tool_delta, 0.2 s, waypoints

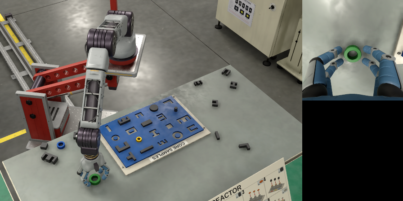R -216 1418 1016, 0 100 1, 87 0 49, 51, tips 18 -33 146, 18 34 147, -18 33 147, -18 -33 147. Base. Camera 1443, 1 69 72, 100 -1 0

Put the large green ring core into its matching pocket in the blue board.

R500500505500500500480t500511500i500489500m500489500r500511500 B500500500
